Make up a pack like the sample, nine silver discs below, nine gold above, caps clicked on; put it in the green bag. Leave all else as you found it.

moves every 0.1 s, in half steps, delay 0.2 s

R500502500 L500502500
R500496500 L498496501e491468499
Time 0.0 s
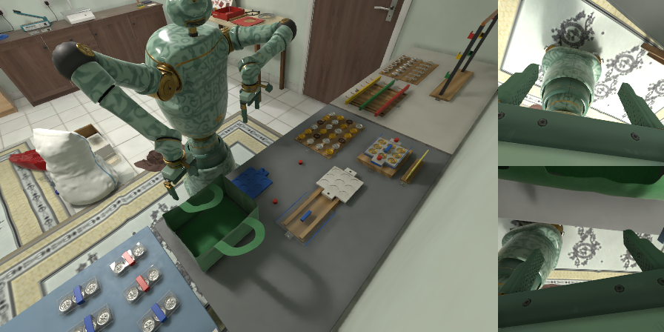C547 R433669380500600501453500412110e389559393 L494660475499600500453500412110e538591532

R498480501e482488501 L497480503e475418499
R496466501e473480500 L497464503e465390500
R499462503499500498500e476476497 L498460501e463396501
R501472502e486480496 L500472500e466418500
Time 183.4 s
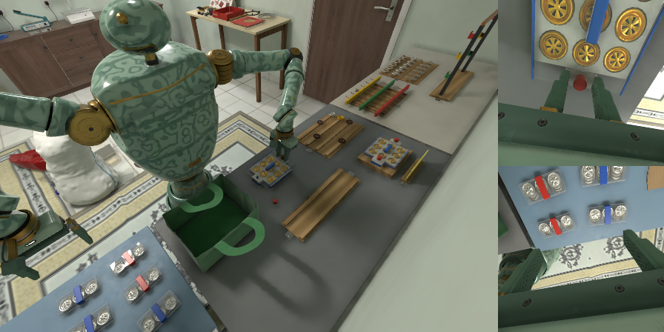C547 R380638303500600500427500431110e332547344 L527684425499600500433499574032e540607493

L496468489
L489474457e517488459
L480488422
L478498402500500500500
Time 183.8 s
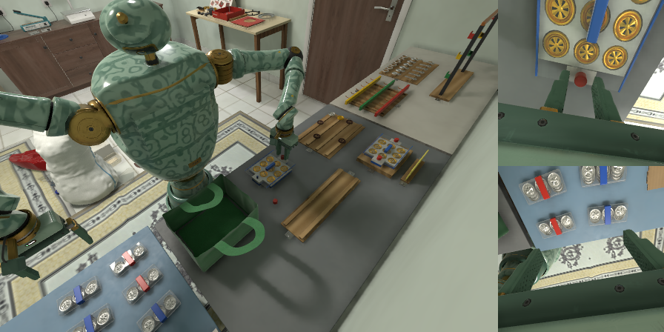C547 R380638304500600500427500431110e332547344 L527680424499600500433499574032e540605493

L475502399
L474502401
L474502403
L476502403
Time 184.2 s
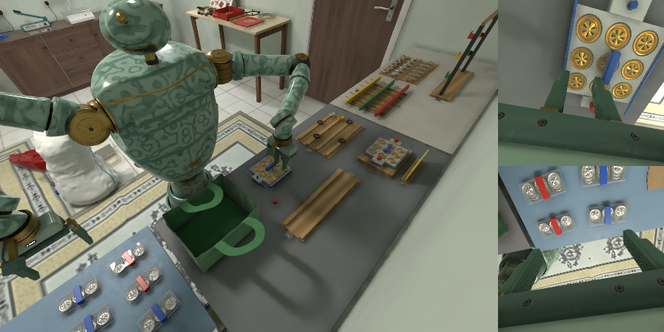C547 R380638303500600501427500431110e333547344 L521678403499600500433499574032e545607467

L476504403
L477508407
L478512417
L485522444
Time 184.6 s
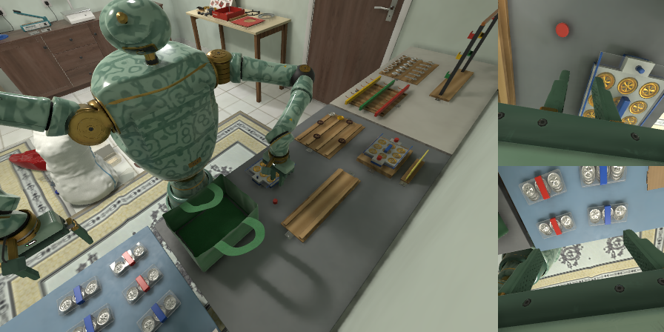C547 R380638303500600500427500431110e332547344 L516678385499600501433499574032e544608451

L493528471
L500520492
L502508499497500499500
hold
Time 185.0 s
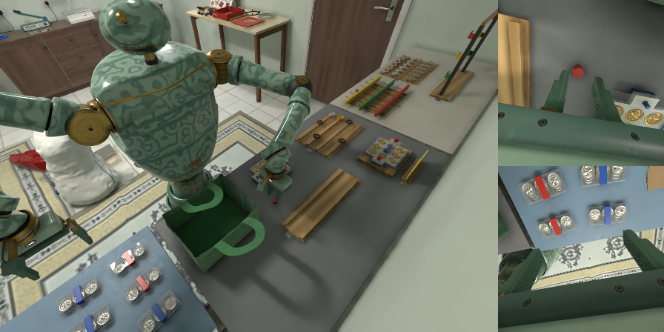C547 R380638303500600501427500431110e332547344 L513683372499600500433499574032e540611438

hold
L503518501
L507534502
L505538503
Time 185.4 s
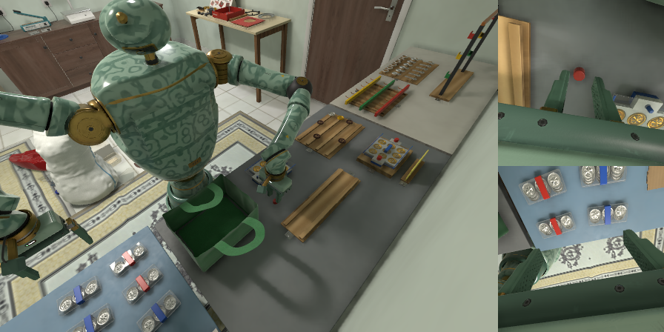C547 R380638303500600501427500431110e332547344 L513683372500600500433500574032e540612439

L503528501
L500516500
hold
hold
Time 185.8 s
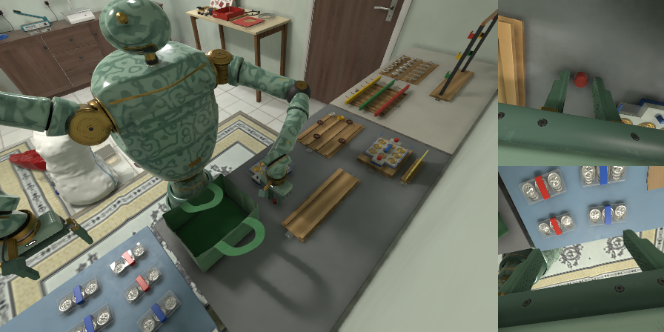C547 R380638303500600501427500431110e332547344 L514690372499600500433500574032e539615439

L501502502500500500468
hold
hold
hold
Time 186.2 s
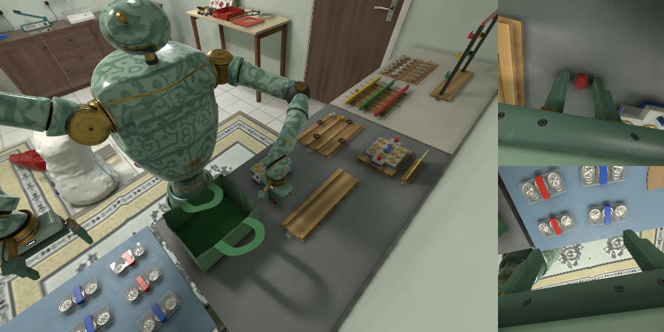C547 R380638303500600501427500431110e332547344 L514690372500600500433500574017e539615439

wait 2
L498478501
L497452503
L491428518
L478424536
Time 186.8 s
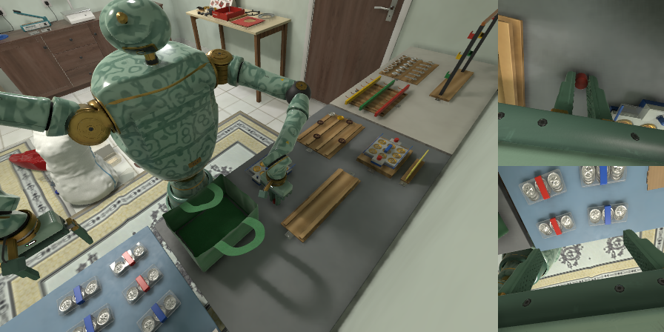C547 R380638303500600501427500431110e332547344 L514687372500600499433500574017e540612439

L463444562
L451474584
L447494592
L449502587
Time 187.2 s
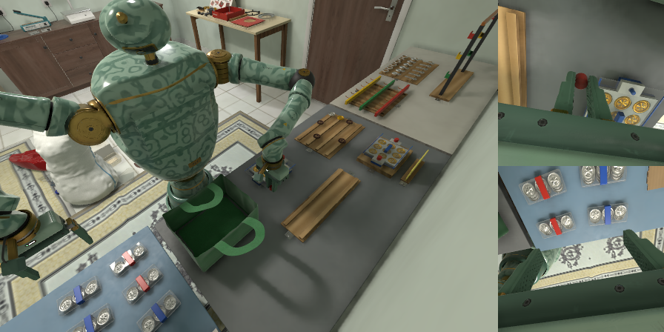C547 R380638303500600501427500431110e332547344 L509673382500600499433501574017e543605447

L460504567
L472504546
L486502523
hold
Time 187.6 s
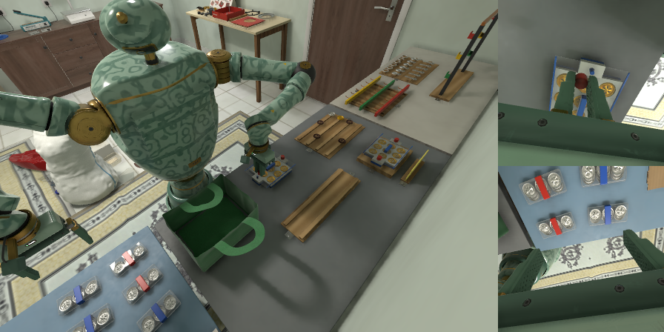C547 R380638304500600501427500431110e332547344 L500673396500600499433501574017e545604453

L499502503
hold
L500506500
L498522501
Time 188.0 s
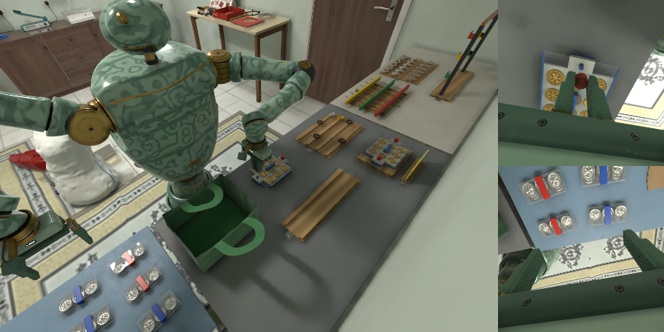C547 R380638303500600501427500431110e332547344 L499673399500600500433500574017e545604455

L498538501
L498538501
L500530500
L500520500
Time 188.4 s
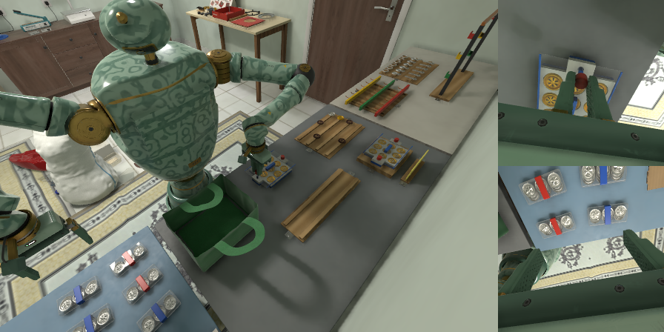C547 R380638303500600501427500431110e332547344 L498679399499600500433500574017e544608454

L498514501
L498510501
L500508500
hold
